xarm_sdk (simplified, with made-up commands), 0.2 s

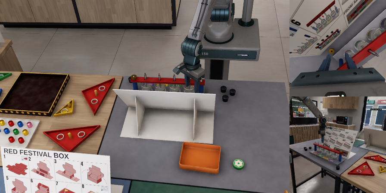R 520 -105 126, 0 0 -100, -62 -79 0, 46. Base. Camera 1676 5 1202, -69 -21 -69, -19 98 -10
arm.set_servo_cartesian([520.3, -105.1, 126.3, -179.9, -0.3, -38.2])
arm.set_gripper_position(355)
base.move(0.0, 0.0, 0.0)

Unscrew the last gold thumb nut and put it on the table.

arm.set_servo_cartesian([512.9, -140.0, 154.5, -180.2, -0.2, -58.8])
